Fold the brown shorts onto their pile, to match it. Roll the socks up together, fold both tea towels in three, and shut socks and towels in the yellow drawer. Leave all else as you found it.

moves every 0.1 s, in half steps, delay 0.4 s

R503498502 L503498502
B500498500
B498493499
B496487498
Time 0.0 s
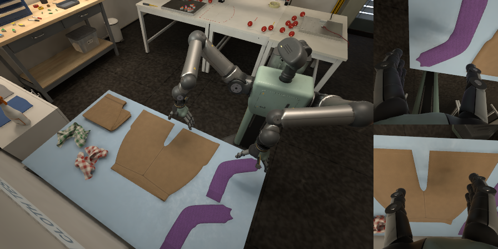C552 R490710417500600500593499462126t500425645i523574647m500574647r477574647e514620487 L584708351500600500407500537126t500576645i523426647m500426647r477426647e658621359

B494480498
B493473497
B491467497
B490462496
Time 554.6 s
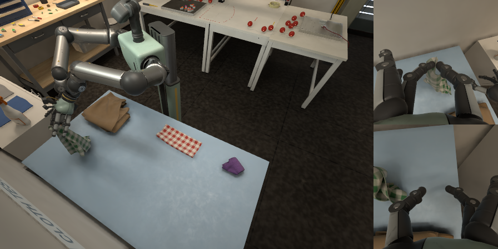C552 R298722422472581449412500548039t500471645i523602629m500528646r477602629e309634529 L338670381441561448434500575000t500509646i523410639m500492648r477420644e448614392

hold
hold
hold
hold
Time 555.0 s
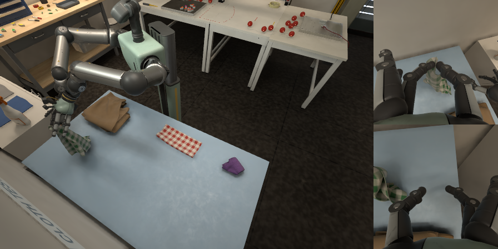C552 R298722422472581449412500548039t500471645i523602629m500528646r477602629e309634529 L338670381441561448434500575000t500509646i523410639m500492648r477420644e448614392

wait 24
L508502498
L518508494503498499500
L526516492504498498500
L531520491505496496500
L534522490505496496500
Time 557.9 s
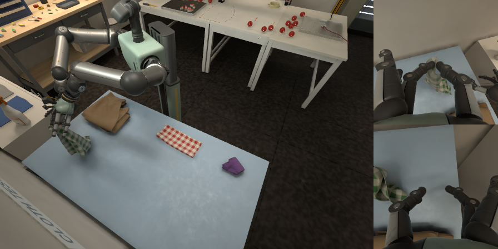C552 R298722422472581449412500548039t500471645i523602629m500528646r477602629e309634529 L339670380441561448434500575000t500509646i523410639m500492648r477420644e448614392

L532522489503496495500
L532522489503496495500
L531524491505496496500
L531526491505494496500
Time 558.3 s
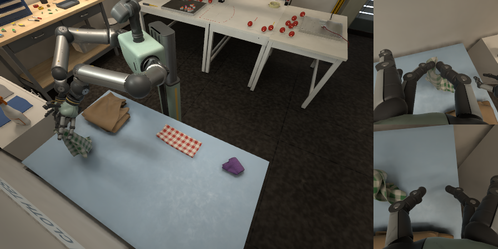C552 R298722422472581449412500548039t500471645i523602629m500528646r477602629e309634529 L345675378444565449432499574000t500509646i523410639m500492648r477420644e453617390

L530526490503494495500
L528526491503496495500
L527526493505496496500
L528526491505494496500
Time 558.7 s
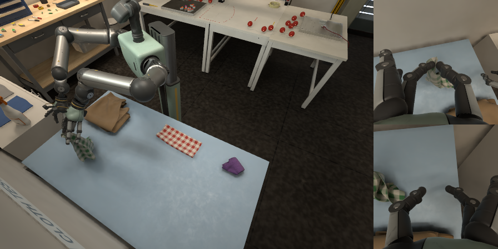C552 R298722422472581449412500548039t500471645i523602629m500528646r477602629e309634529 L352681375448568449429499571000t500509646i523410639m500492648r477420644e457620388

L528528491505494496500e511510497
L528528491505494496500e511510497
L526528492503494495500e510512495
L526528492503496495500e510512495
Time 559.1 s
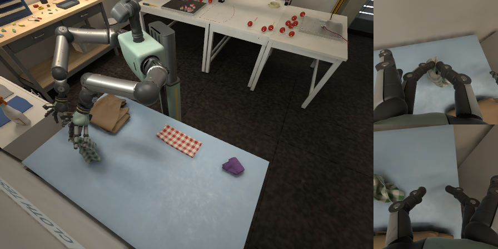C552 R298722422472581449412500548039t500471645i523602629m500528646r477602629e309634529 L358687373452571449427499568000t500509646i523410639m500492648r477420644e460623387

L527528490505496496500
L527528490505496496500
L527530490505496496500
L527528490505496496500
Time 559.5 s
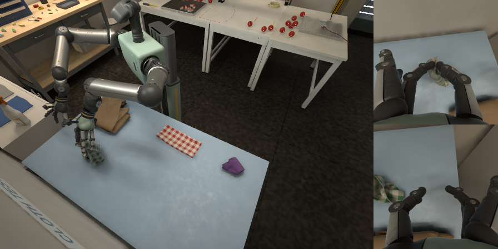C552 R298722422472581449412500548039t500471645i523602629m500528646r477602629e309634529 L364694370456574450425500566000t500509646i523410639m500492648r477420644e463626386

L527526490505496496500
L527528490505496496500
L527528490506496494500
L525528489506496494500
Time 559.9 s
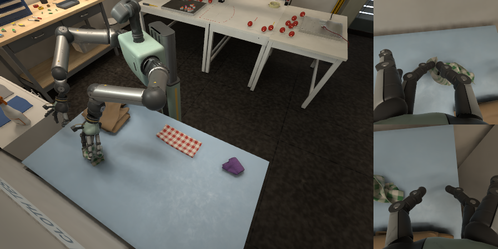C552 R298722422472581449412500548039t500471645i523602629m500528646r477602629e309634529 L369700368460578452423500563000t500509646i523410639m500492648r477420644e467630385

L524526491505498496500
L520522494504498498500
L514514497504498498500
L507506500
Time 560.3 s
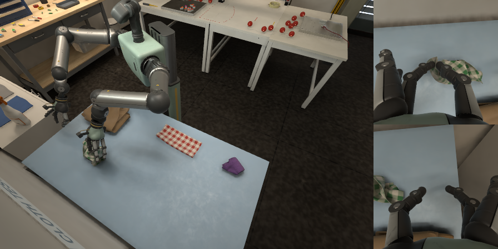C552 R298722422472581449412500548039t500471645i523602629m500528646r477602629e309634529 L375707365464581454421500561000t500509646i523410639m500492648r477420644e470633384

hold
hold
hold
hold
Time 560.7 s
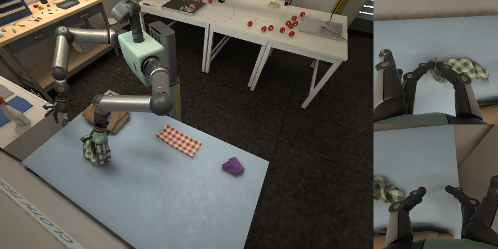C552 R298722422472581449412500548039t500471645i523602629m500528646r477602629e309634529 L378711363466583456420499560000t500509646i523410639m500492648r477420644e473636384

hold
L500496504
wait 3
L505500508500498500500
L511502513
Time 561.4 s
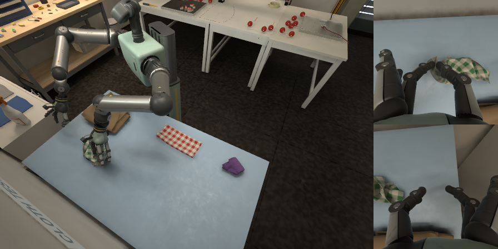C552 R298722422472581449412500548039t500471645i523602629m500528646r477602629e309634529 L378711364466583456420500560000t500509646i523410639m500492648r477420644e473636384

L518506520500496500500
L523506523500494500500
L525508524501494498500
L524508522501494498500e499494502
L525508520501494498500
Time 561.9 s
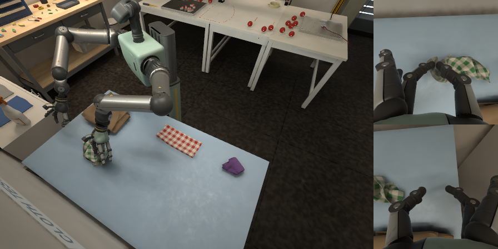C552 R298722422472581449412500548039t500471645i523602629m500528646r477602629e309634529 L381712366467583455419499558000t500509646i523410639m500492648r477420644e474636384

L525508520501494498500
L526508518501494498500
L527508517501494498500
L530506516
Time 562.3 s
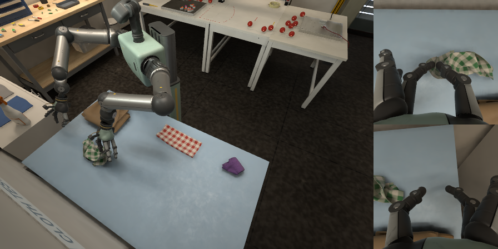C552 R298722422472581449412500548039t500471645i523602629m500528646r477602629e309634529 L386714370469584454417500555000t500509646i523410639m500492648r477420644e475636384

L531506514500496500500
L532506512501494498500
L531506511501494498500
L524506507
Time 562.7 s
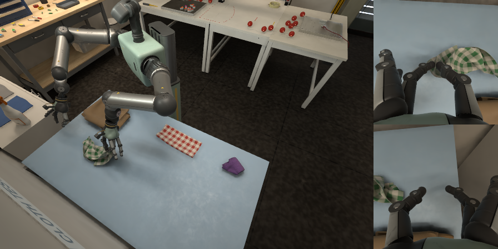C552 R298722422472581449412500548039t500471645i523602629m500528646r477602629e309634529 L392716374472584454414500552000t500509646i523410639m500492648r477420644e478638384

L517504506500498500500
hold
hold
hold
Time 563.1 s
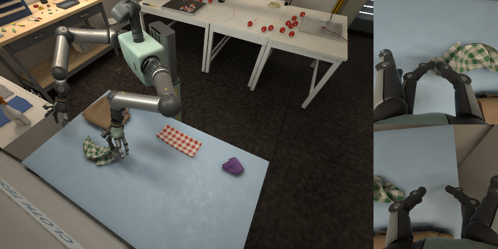C552 R298722422472581449412500548039t500471645i523602629m500528646r477602629e309635529 L398718375474585453413500549000t500509646i523410639m500492648r477420644e482640385

hold
hold
hold
R510494492
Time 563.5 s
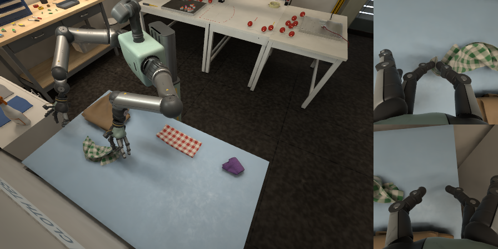C552 R298722422472581449412500548039t500471645i523602629m500528646r477602629e309635529 L399718375474585453413500548000t500509646i523410639m500492648r477420644e483641385

R520492479503500499500
R528488465504500498500
R535484458505500496500
R538484455507498497500
R536484456507498497500
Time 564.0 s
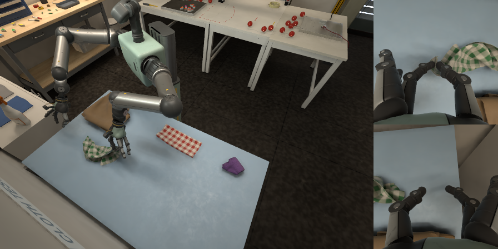C552 R301721419472582450412500548039t500471645i523602629m500528646r477602629e311634526 L399718375474585453413500548000t500509646i523410639m500492648r477420644e483641385

R536482456507498497500
R536482456507498497500
R536484456507500497500
R537484454507500497500
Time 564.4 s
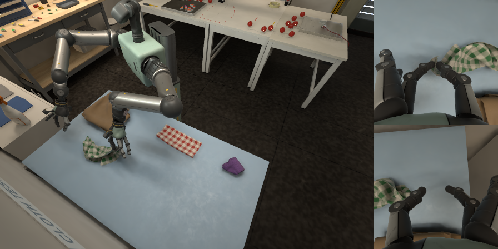C552 R308719410475585453412500547039t500471645i523602629m500528646r477602629e317633515 L399718375474585453412500548000t500509646i523410639m500492648r477420644e483641385

R538484455507498497500
R537482457504498498500
R528486465504500498500
R518490478503500499500
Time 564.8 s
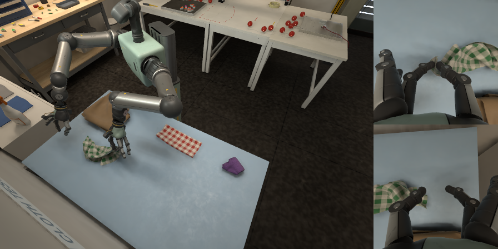C552 R317715398478588458411500546039t500471645i523602629m500528646r477602629e327633503 L399718375474585453413500548000t500509646i523410639m500492648r477420644e483641385

R510494492
hold
hold
hold
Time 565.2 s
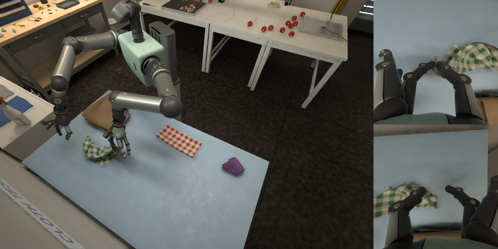C552 R322713391480590461411500545039t500471645i523602629m500528646r477602629e336634494 L399718375474585453413500548000t500509646i523410639m500492648r477420644e483641385

hold
R500498504 L501498503
R496498507 L497498505 B500501501
R491498511 L491498507 B499502502
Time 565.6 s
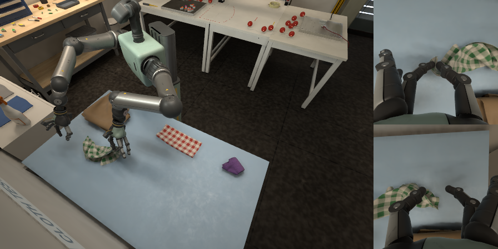C552 R322713392480590460411500545039t500471645i523602629m500528646r477602629e337634494 L399718375474585453413500548000t500509646i523410639m500492648r477420644e483641385

R488498512500502500500 L488498509 B498503503
R487498513 L485498510500502500500 B498504504
R485498517 L482496510 B498505505
R481498519500502500500 L479496511500502500500 B498506505
R476498521 L475498515500504500500 B498507506
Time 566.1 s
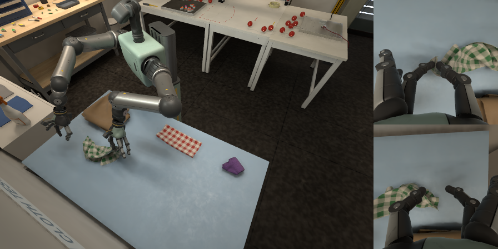C552 R322713392480590460411500545039t500471645i523602629m500528646r477602629e336634494 L399718375474585453412500548000t500509646i523410639m500492648r477420644e482639384

R475498522500504500500 L474498517e464480497 B497507507
R473498526 L471498517500502500500e460480497 B496508507
R469496528500504500500 L468496518500504500500e459482499 B496509508
R466498529 L464498521500504500500 B496509509
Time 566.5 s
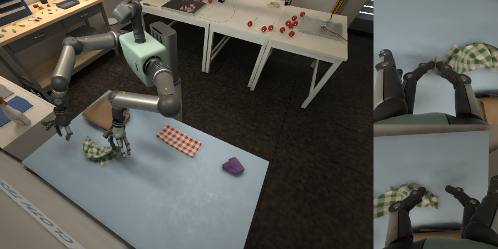C552 R322713392480590460411500545039t500471645i523602629m500528646r477602629e336633494 L398718375474585453413500548000t500509646i523410639m500492648r477420644e480637383

R464498529500504500500 L461498518499504502500 B496510510
R462498533500504500500 L459498522499504502500 B496511510
R461498535500504500500 L457496521500506500500 B496511510
R459498536500504500500 L455498524 B495512511
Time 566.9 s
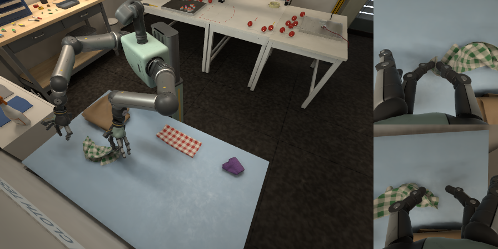C552 R322713392480590461411500545039t500471645i523602629m500528646r477602629e335632494 L399718376474585453412500548000t500509646i523410639m500492648r477420644e478632381

R456498539500506500500 L451498527500504500500 B494513512
R455498540500506500500 L451498527500506500500e444486504 B494513513
R453498539500506500500 L452498525500506500500e442486507 B494513513
R450498540500504500500 L447498526499506502500e442490507 B494514513
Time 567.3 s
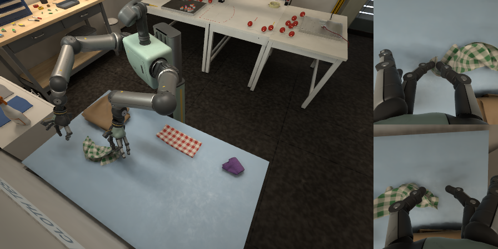C552 R322713392480590460411500545039t500471645i523602629m500528646r477602629e335631494 L398718375474585453412500548000t500509646i523410639m500492648r477420644e476629380

R449500542500504500500 L446498528499506502500e441494509 B494515513
R448500543500506500500 L446498528500506500500e440494511 B494515514
R448498543500506500500 L443498529500506500500 B494515514
R447498545500506500500 L442498530500506500500 B494515515
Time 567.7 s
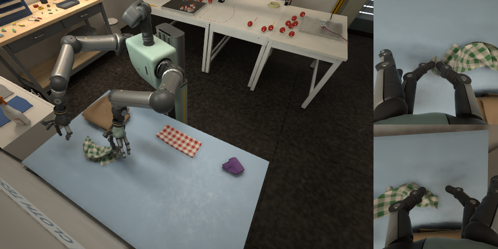C552 R322713392480590460411500545039t500471645i523602629m500528646r477602629e336631494 L398718376474584453413500549000t500509646i523410639m500492648r477420644e475626379

R447498545500506500500 L443498529500506500500 B494515515
R444498546500506500500 L441496528500506500500 B493516515
R444496546500506500500 L442498530501506503500 B493516514
R447496545500506500500 L442498530501506503500 B493516515
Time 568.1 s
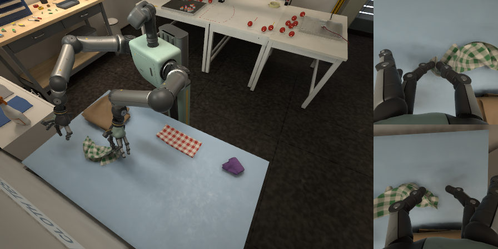C552 R322713392480590460411500545039t500471645i523602629m500528646r477602629e337631494 L398718376474585453413500549000t500509646i523410639m500492648r477420644e474625380

R445498544500506500500 L442498530500508500500 B493516515
R445500544500506500500 L442498530500508500500e444496523 B493516515
R444500546500508500500 L440498529500506500500e442500523 B493516515
R447498545500508500500 L441498528499506502500e444506523 B494515515
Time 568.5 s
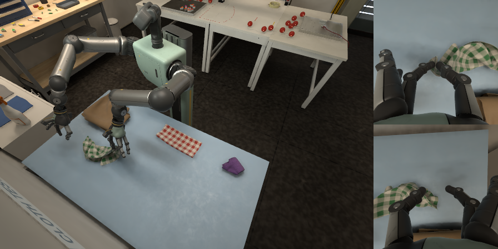C552 R322713393480590460411500545039t500471645i523602629m500528646r477602629e339631494 L398718376474585453413500548000t500509646i523410639m500492648r477420644e475625381

R448498543500506500500 L445500530499506502500 B494515515
R447498545500506500500 L444498527500506500500 B493515515
R448498543500506500500 L447496526500506500500 B493515514
R452496541500504500500 L449496527499506502500 B494515514
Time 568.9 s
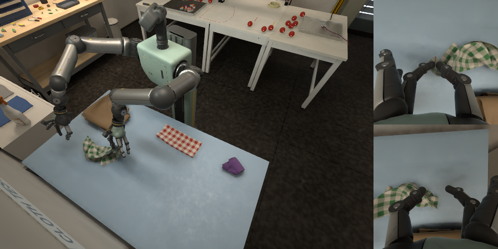C552 R321713393479589460411500546039t500471645i523602629m500528646r477602629e343631494 L398718376474585453413500549000t500509646i523410639m500492648r477420644e476625383

R452496541500506500500 L449498527499506502500 B494515513
R454498538502506501500e493498519 L451500524502506501500 B494514513
R454500538502506501500 L451500524502506501500 B495513513
R458496535500504500500 L453498523 B495513512
